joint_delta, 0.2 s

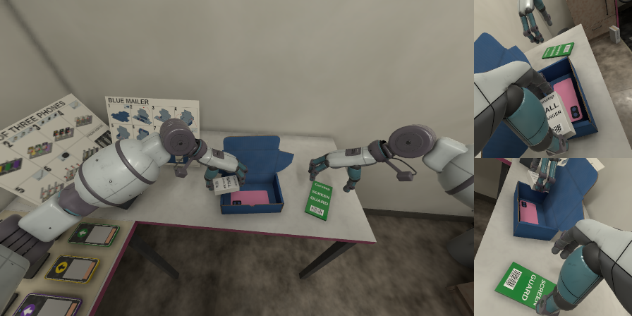R joints 37 76 -26 118 93 -57 -32, 546 -347 129, -1 0 -100, 50 86 0, 94, tips 21 0 153, 30 115 154, 6 115 154. L joints 62 41 -52 118 73 -72 -19, 555 25 120, -1 -1 -100, -18 98 -1, 85, tips 21 -7 154, 30 -111 155, 5 -112 155. Torso joints 502. Base. Head -2 47. Camera 181 -3 651, 69 -2 -73, -3 -100 0

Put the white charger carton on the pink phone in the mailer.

R499501501500502502499501t500500500i500500500m500500500 L525440473473496481478485t500489500i500507500m500504500 B500500500 E500500
